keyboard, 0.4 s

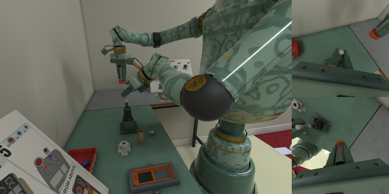R -131 143 739, 1 100 0, -80 0 60, 22. L -99 194 604, -70 64 34, 43 0 90, 13. Base. Camera 374, -1 33 94, 100 2 0

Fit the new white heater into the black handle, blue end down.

R> x6 L> f3 w1 x13
